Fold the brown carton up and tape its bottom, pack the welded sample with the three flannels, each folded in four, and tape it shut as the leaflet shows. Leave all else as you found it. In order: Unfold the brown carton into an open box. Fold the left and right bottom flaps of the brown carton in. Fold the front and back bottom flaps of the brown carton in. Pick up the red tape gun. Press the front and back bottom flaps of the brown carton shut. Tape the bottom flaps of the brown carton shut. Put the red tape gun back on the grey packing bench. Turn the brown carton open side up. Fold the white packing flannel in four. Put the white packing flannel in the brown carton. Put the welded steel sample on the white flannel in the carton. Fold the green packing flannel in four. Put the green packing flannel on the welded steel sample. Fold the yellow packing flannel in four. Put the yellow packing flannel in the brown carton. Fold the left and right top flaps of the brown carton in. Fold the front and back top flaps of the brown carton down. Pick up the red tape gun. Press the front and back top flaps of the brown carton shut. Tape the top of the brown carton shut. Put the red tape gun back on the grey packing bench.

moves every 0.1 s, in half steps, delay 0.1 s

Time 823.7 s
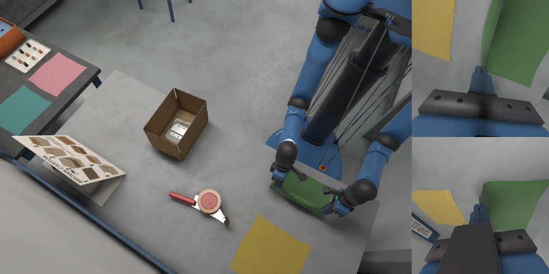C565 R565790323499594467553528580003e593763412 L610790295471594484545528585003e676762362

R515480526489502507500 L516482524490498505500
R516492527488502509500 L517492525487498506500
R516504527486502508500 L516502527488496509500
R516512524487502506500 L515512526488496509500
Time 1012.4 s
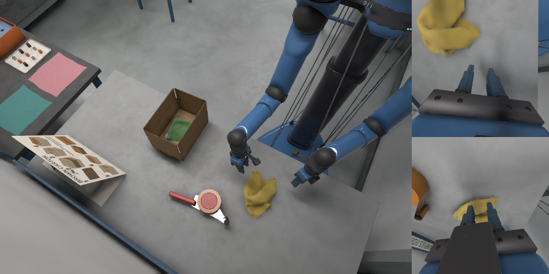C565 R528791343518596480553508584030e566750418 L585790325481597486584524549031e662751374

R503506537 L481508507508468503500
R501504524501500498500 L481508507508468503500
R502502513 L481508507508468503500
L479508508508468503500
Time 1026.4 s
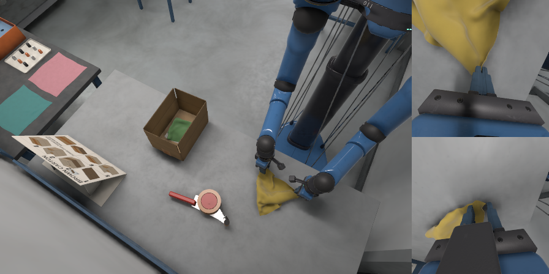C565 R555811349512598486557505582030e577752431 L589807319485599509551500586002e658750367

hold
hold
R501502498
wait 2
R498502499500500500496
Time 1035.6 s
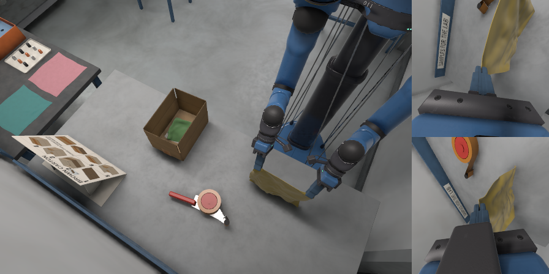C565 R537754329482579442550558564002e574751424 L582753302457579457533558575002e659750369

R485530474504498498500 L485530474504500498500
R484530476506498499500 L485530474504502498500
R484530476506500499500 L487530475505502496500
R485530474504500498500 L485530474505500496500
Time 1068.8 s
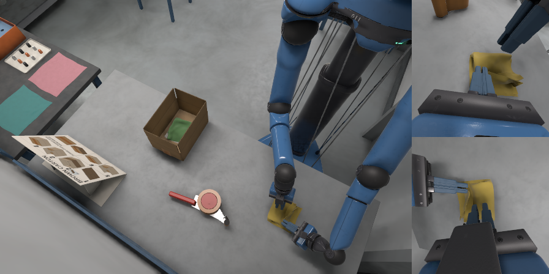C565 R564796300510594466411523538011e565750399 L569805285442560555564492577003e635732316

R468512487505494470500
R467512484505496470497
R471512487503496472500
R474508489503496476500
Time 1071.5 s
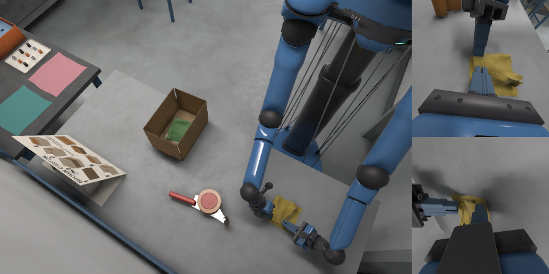C565 R556809292547584472424554535000e554742382 L569805285442560555564492577003e635732316

hold
hold
R500500500
R502502501
hold
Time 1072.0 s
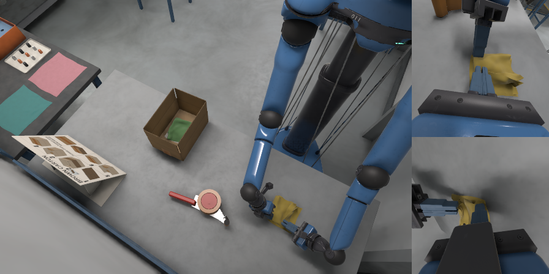C565 R557810292547584472424554535000e554742382 L569805285442560555564492577003e635732316

hold
R501500498
hold
hold
hold
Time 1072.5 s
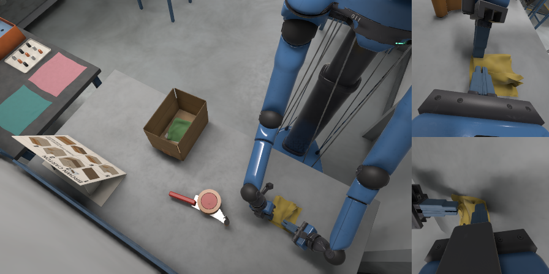C565 R557810291547584472424554535000e554742381 L569805285442560555564492577003e635732316

R500502500 L501500498
L504500498499498502500
L507500497
R502500501 L509500496501496503500
R503502499 L509500494501496503500
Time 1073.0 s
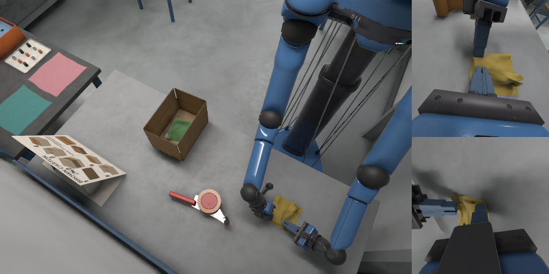C565 R557810291547584472424554535000e554742381 L569805284441559554563492577003e635733316

L510502495501496503500
L511502493499496502500
L511502493498496503500
R502502501 L511500493498496503500
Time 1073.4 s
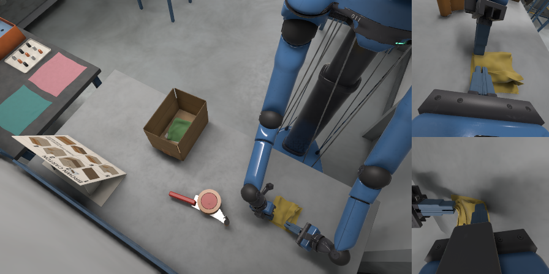C565 R557811291547584472424554535000e554742381 L572805283438558552560493579003e637734317

L511500493501494503500
L511502493501494503500
L509502494501496503500
R501504498 L509502494499496502500
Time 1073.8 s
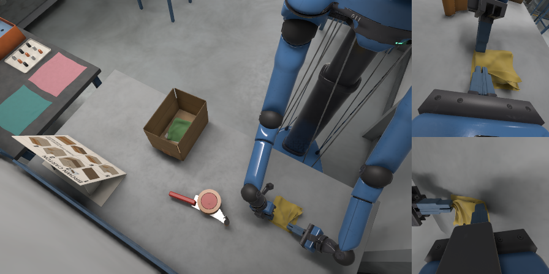C565 R558811291547584472424554535000e554742381 L574806281434557550557495582003e640735318

L509500494499496502500
L508500495
L505500496
hold
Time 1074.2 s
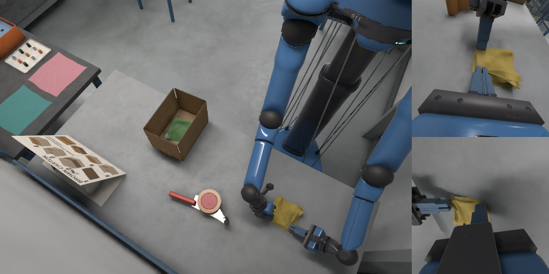C565 R558811291547584472424554535000e554741381 L576806280432556548555496583003e641736318

hold
R502504501
hold
L501500498
L505500496
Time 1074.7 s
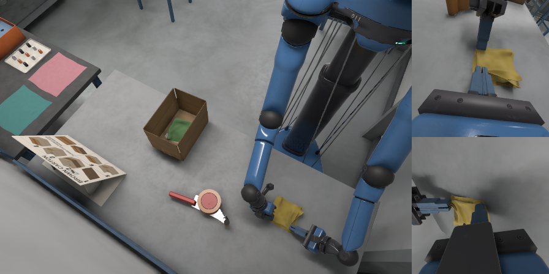C565 R558811291547584472424554535000e554741381 L576806280432556548556496583003e641736318

L508500495
L510500495
L511500493
R501506503 L510500492
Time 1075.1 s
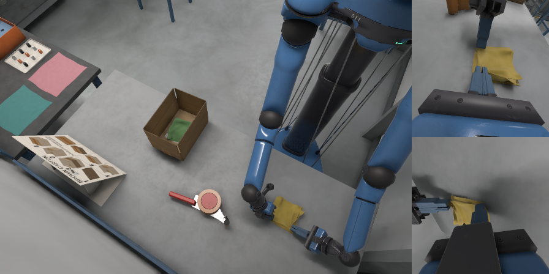C565 R558811291547584472424555535000e554741381 L578806279432556548556496583003e642735317

L507500493500498500519
R499506502 L506500494
hold
hold
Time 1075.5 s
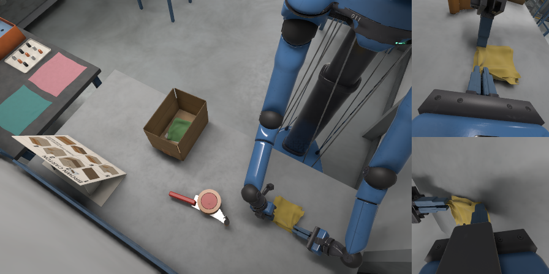C565 R558811291547584472424555535000e554741381 L579806278432555548555496583015e642735316

hold
hold
L500500500
L507498497
L511496493
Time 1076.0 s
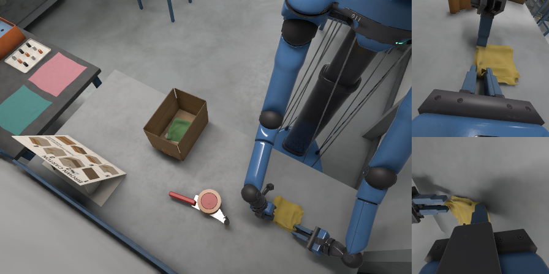C565 R558811291547584472424555535000e554741381 L579806278432556548555496583022e643735316

L516494489
L521492485498500499500
L523490489496498495500
L523486493494496491500
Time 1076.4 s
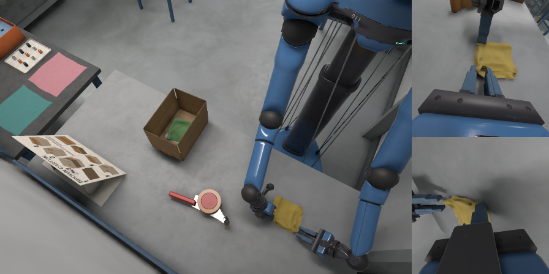C565 R558811291547584472424555535000e554741381 L583805275432556547555496584022e644735316

R501506503 L522484495492494490500
L519484495490494489500
L515486498492494490500
L510488499495496492500
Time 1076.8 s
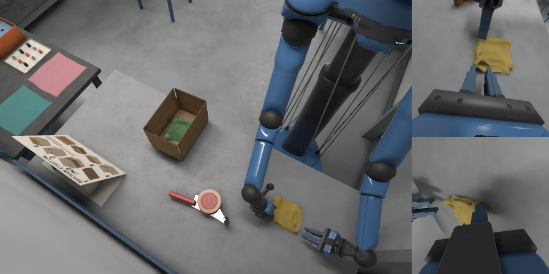C565 R558811291547584472424555535000e554741381 L589801274435565540551498586022e648741324

L506494499498498496500
hold
hold
hold
hold
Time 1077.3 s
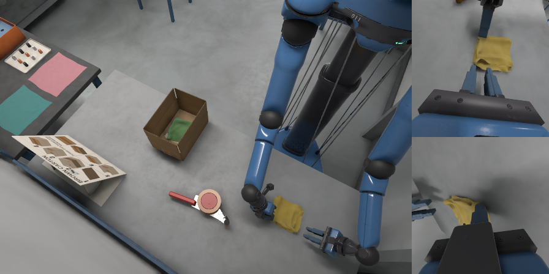C565 R558811291547584472424555535000e554741381 L590800274436567537549498587022e649742327

hold
hold
L498502499
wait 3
R496498502
R495494504
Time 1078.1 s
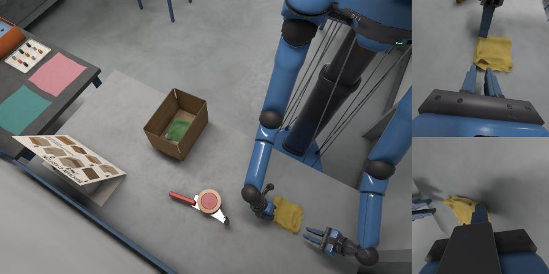C565 R558811291547584472424555535000e554741381 L590800274436567537549498587022e649742327

R491484506
R490476508501500503510
R496476510504500509500
R506482513508502517522
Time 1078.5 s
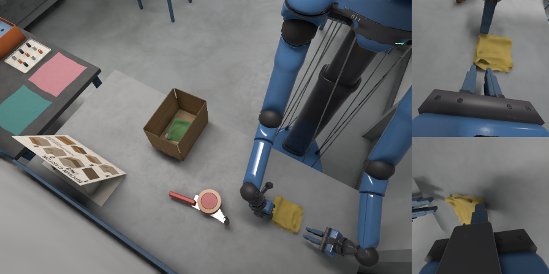C565 R556808292546584473423554535000e554742383 L590800274436567538549498587022e649742327

R512486515511502521500
R515490514511500523512
R516492512511500523500
R514492511511502523511
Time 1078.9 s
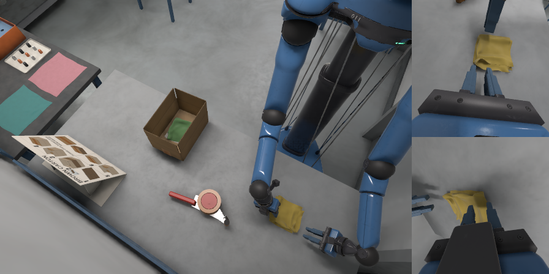C565 R558804295533592479416539539034e558744385 L590800274436567537549498587022e649742327

R513494513513502525500
R514498516513500525508
R511508516511500523500
R508520517511500521500
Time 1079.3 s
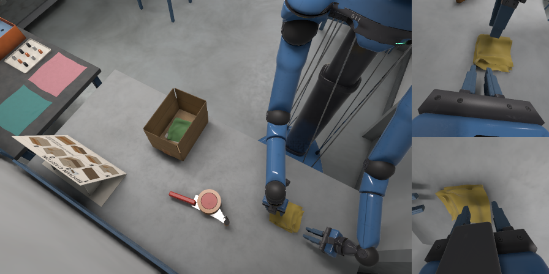C565 R561803298514598487411518542053e563744385 L590800274436567537549498587022e649742327

R506528513508500517500
R503528507505500510500
R501522503
R499516502
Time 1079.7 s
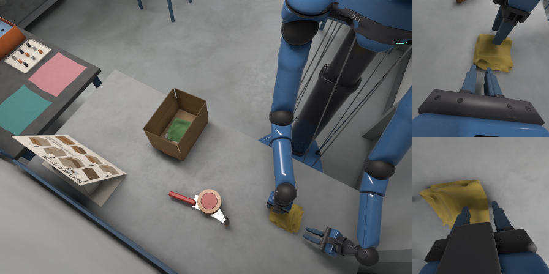C565 R563809301502600494410504543053e566744384 L590800274436567537549498587022e649742327

hold
R502502501
hold
hold
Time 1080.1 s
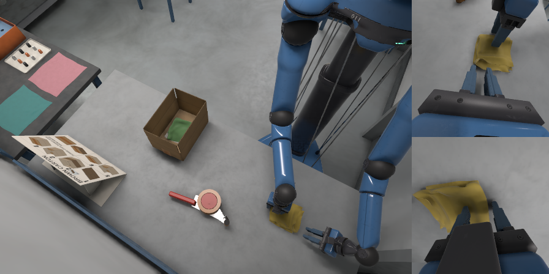C565 R563811301502600494410504543053e566744384 L590800274436567537549498587022e649742327

hold
R500502500
R500504500
hold
R500502500
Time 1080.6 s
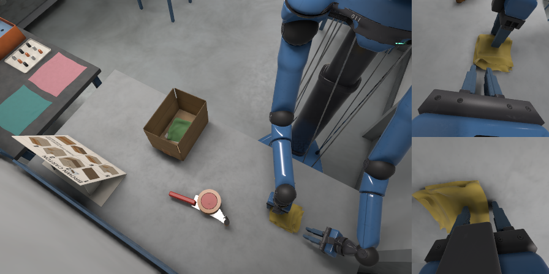C565 R563812301502600494410504543053e566744384 L590800274436567537549498587022e649742327

R500502500
R500504500500500500494
hold
R501502498498500499488
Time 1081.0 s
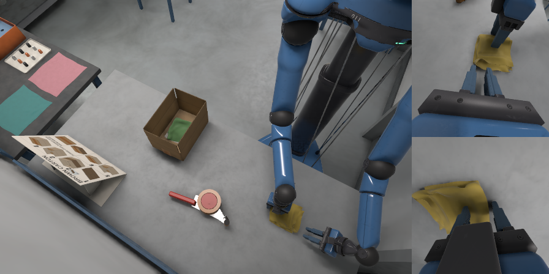C565 R563812301502600494410504543053e566744384 L590800274436567537549498587022e649742327

R504504498
R506504499500500500490
R506504499501500498490
R506506499499500497494
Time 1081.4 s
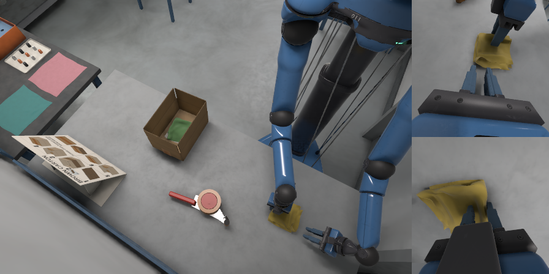C565 R564812300503600493410505543031e566744384 L590800274436567537549498587022e649742327

R506506499
R504506500498500499494
R507506500499500497500
R507506500499500497494
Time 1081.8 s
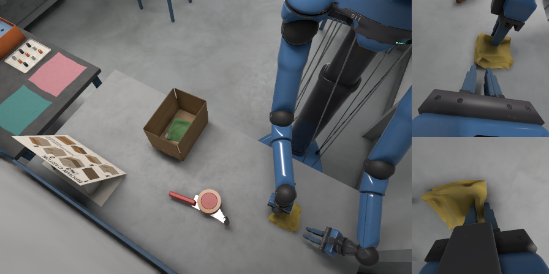C565 R565812300505600492410508543020e566744384 L590800274436567537549498587022e649742327

R507508497499500497500
R506508499499500497492
R506506499499500497492
R506506501498500499494
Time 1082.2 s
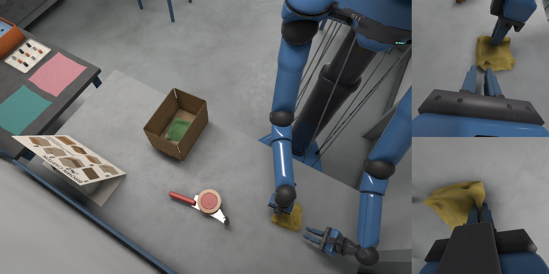C565 R566812299507599491410510543011e566744383 L590800274436567537549498587022e649742327

R504506500500500500494
R504508500500500500495
R504508500500500500495
R503508502502500501495
